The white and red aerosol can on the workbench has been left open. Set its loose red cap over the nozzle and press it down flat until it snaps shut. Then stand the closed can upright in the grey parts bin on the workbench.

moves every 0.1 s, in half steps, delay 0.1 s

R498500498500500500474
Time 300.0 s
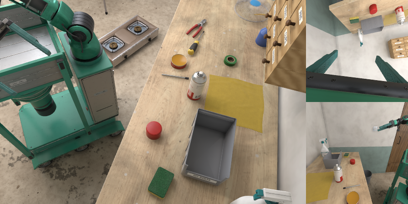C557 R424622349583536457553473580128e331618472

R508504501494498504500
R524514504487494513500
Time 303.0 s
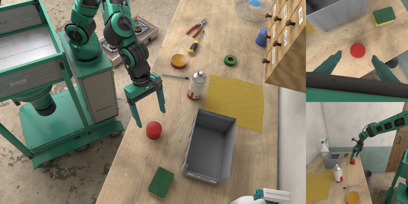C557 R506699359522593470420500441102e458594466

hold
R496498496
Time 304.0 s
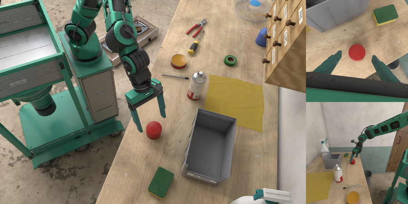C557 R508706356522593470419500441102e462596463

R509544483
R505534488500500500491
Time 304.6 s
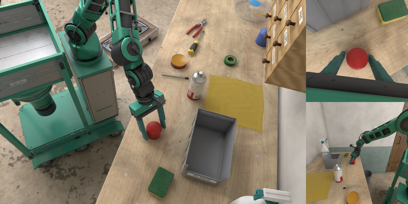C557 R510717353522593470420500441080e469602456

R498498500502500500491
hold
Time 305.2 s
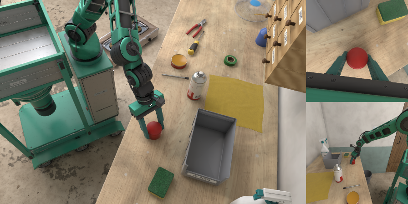C557 R510717353522593470420500441064e469602456

R498500500
hold
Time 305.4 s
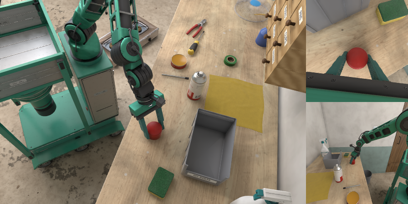C557 R510717353522593470420500441064e469602456

hold
hold
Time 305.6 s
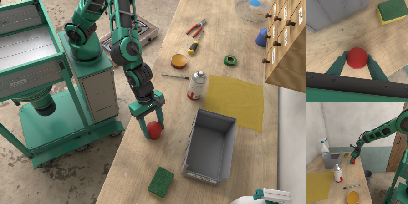C557 R510717353522593470420500441064e469602456

R500480498
R502458502
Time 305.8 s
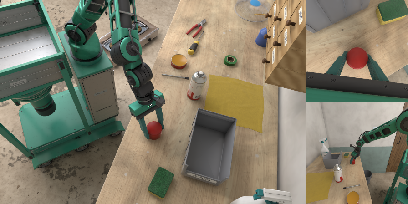C557 R510716353522593470420500441064e469602456

R507432510
R515416517
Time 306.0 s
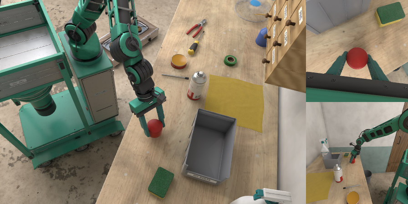C557 R511711353522593470420500441064e467601457

R526408526500496500500
R537412537500494500500
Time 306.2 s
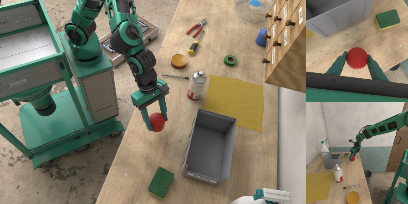C557 R513701356522593470420500440064e463598461

R546420547500492500500
R552426554500490500500
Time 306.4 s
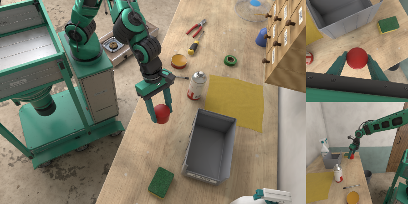C557 R518691360523593471421500438064e459595464

R557436560502490500500
R561444566502490500500
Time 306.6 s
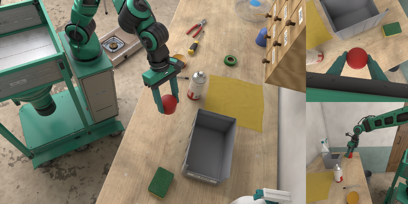C557 R524684367524593471424500435064e456593468

R565456569500488500500
R567464571500490500500
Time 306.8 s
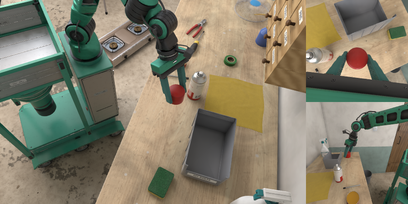C557 R531678374525593473427500432064e454592471

R567474571502490500500
R570478573500490500500e530510530
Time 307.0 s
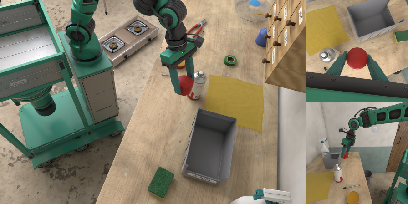C557 R539675382526593474429500430064e454591474

R568486573500492498500e534512532
R565494569500494498500
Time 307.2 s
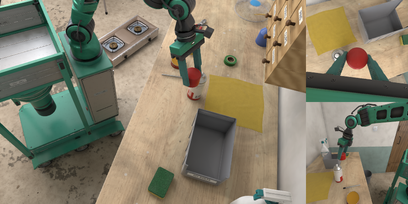C557 R547672391527593475432500427064e455591477

R546500551
R533502538
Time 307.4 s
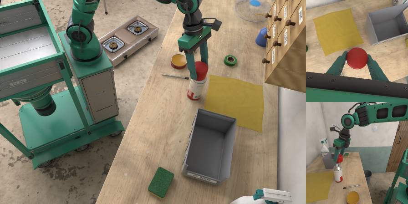C557 R554672398528593475433500426064e456592479

R515500517
hold
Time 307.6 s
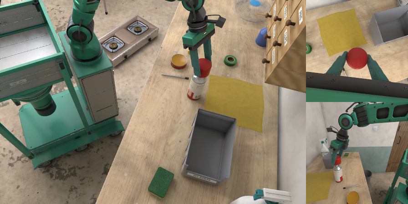C557 R557673401528593475433500426064e457592481

R498498498
R498498498
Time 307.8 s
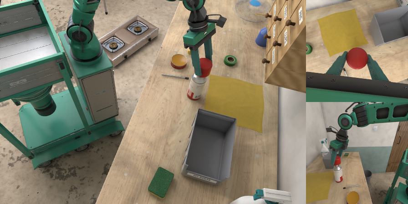C557 R557673401528593475433500426064e458592481

R498500498
R498516500
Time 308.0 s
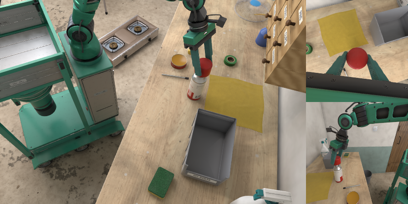C557 R557673401528593475433500426064e458592481

R498532504
R498536504
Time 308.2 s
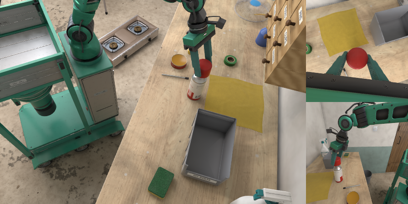C557 R557675401528593475433500426064e458592481

R496534502
R498528500
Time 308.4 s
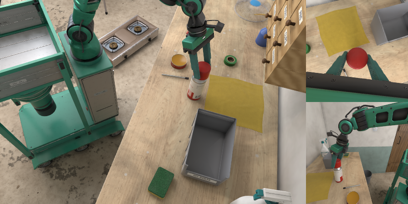C557 R557680402528593475433500426064e459593482

R498520498
R498516498
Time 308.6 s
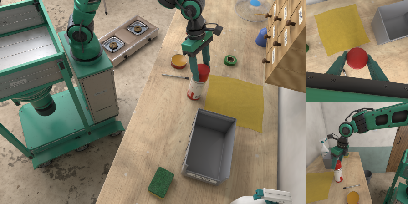C557 R557682402528593475433500426064e460593482

R496514498
R496514500
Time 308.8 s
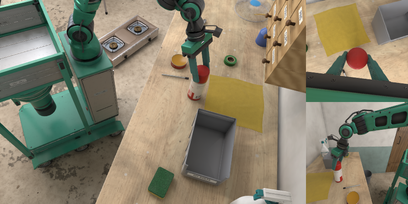C557 R557684402528593475433500426064e460593482

R498518498
R498522498
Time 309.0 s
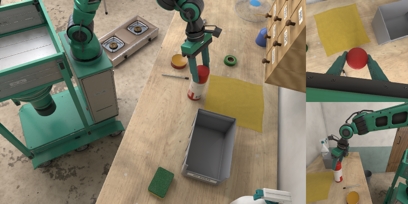C557 R557684402528593475433500426064e460593482

R498524498
hold
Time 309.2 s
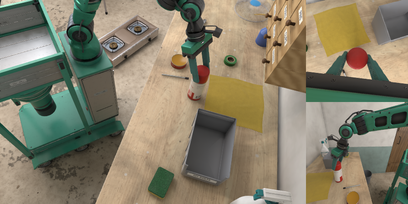C557 R558684402528593475433500426064e461593482

hold
R496508500
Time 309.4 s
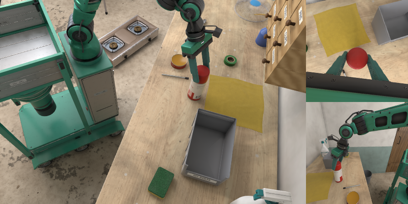C557 R558684402528593475433500426064e460593482

R496492500
R498474498
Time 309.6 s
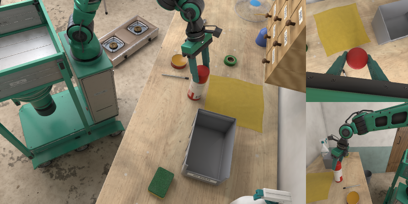C557 R557684402528593475433500426064e460593482

R498456496
R497436492
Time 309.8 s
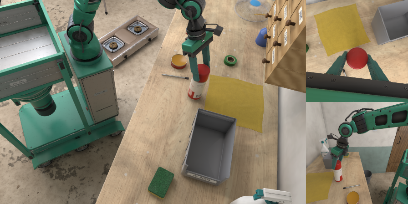C557 R557681402527593475433500426064e460593482

R499418486
R500406474
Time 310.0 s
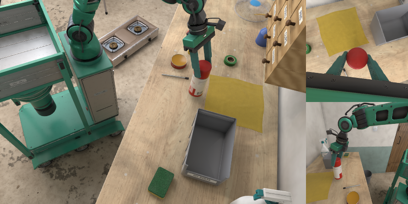C557 R557674401527593475433500426064e458592481

R503404460
R504416442500500498500
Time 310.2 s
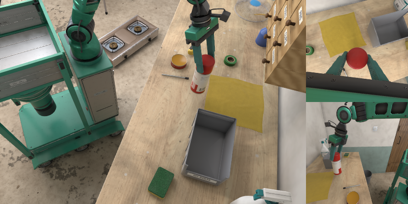C557 R558663398527593475433500426064e457592478

R505430427498502496500
R507444411
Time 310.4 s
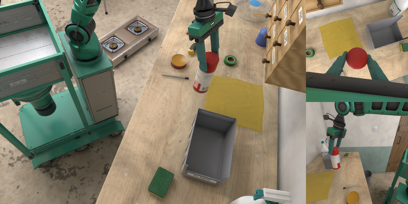C557 R558655391528593475433500426064e458593472

R509460405
R506474397500502498500
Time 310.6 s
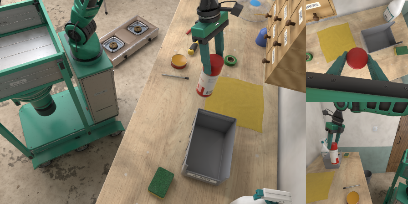C557 R559649381528592474432500426064e460596463

R507484399
R507492399
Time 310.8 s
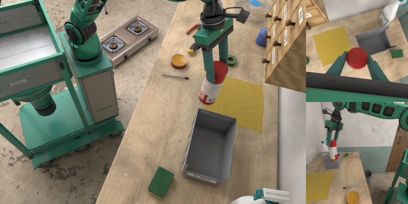C557 R560647371528592474432500427064e462600451

R505498411498500498500
R505498431
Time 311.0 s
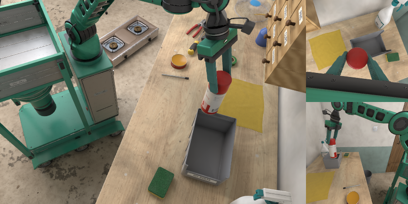C557 R561647360528592474432500427064e464606439

R503498454
R500498476500500498500
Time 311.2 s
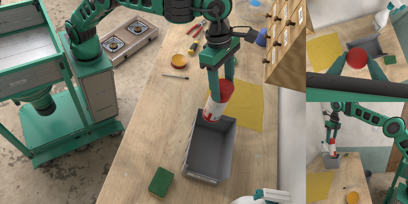C557 R561647353528592473432500427064e466612432

hold
hold
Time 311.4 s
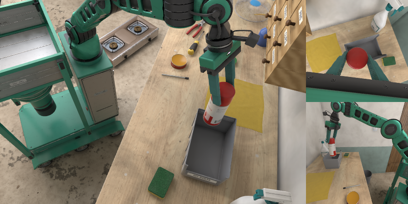C557 R561647352529592473432500427064e467614429

hold
hold
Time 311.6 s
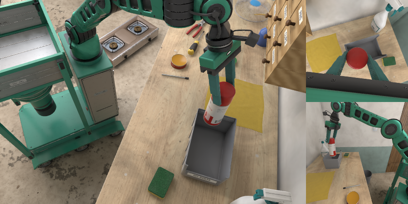C557 R562647352529592473432500427064e467614429

hold
R499506484
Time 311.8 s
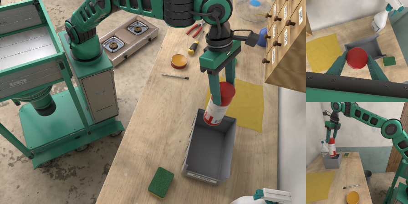C557 R562647352529592473432500427064e467614429

R501520466
R504542450502502502500e541560459
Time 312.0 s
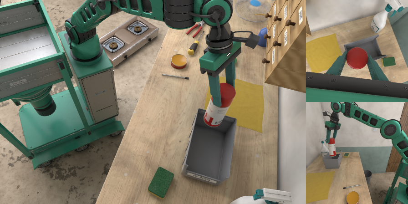C557 R562648350529592473432500427064e467615428

R504554444
R504572448502500502500
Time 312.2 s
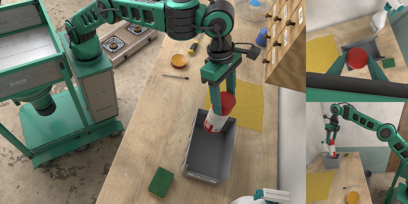C557 R563654344528592474431500428064e469620423

R501576462502500502500
R500584474
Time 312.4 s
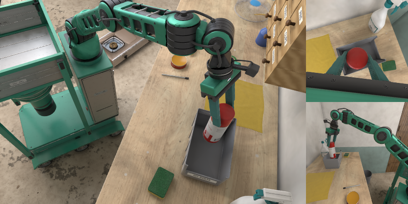C557 R563662339527593475431500427064e471625419

R499580484500500502500
R498562494
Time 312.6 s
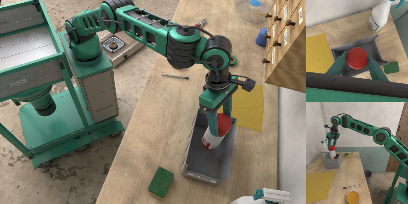C557 R563672336527593475431500427064e472626419

R496548496
R496530500
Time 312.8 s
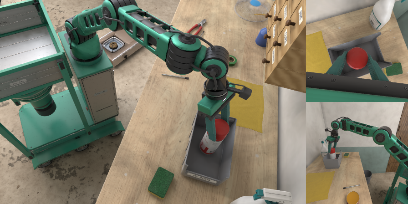C557 R563679336526593475431500427064e473625420

R496522500
R496510500
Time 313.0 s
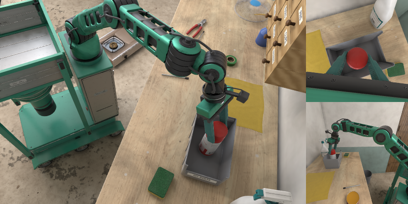C557 R563682336526593475431500427064e474625422

hold
hold
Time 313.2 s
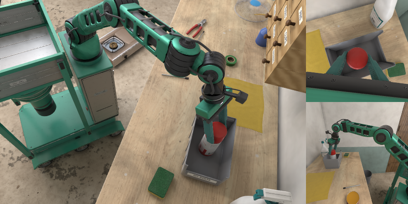C557 R563683336526593475431500427064e474624423

R498496500
hold
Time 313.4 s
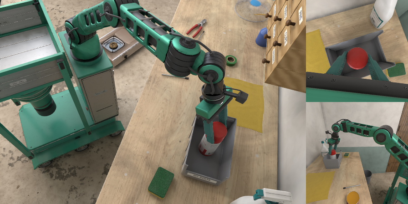C557 R563683336526593475431500427064e474624423

hold
hold
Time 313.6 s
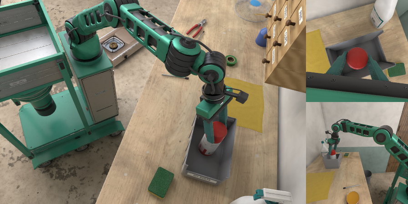C557 R563683336526593475431500427064e474624423

R498498498500500500516
hold
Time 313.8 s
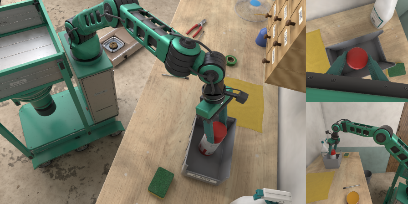C557 R563683336526593475431500427064e474624422

hold
hold
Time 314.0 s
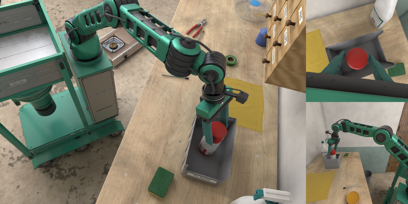C557 R563683336526593475431500427080e474624422

R498500498500500498510
R494490502500500500500
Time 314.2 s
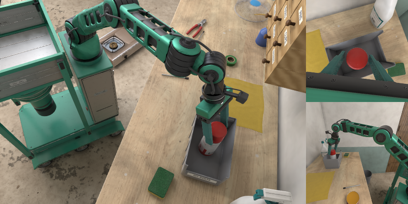C557 R563683336526593475431500427090e474624422

R490474507500500500512
R483454513
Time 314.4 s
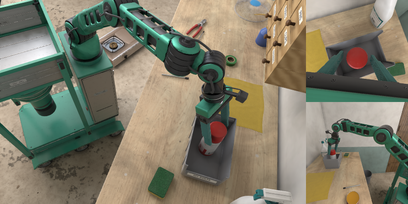C557 R563682336526593475431500427102e474624423

R473436520
R466426529
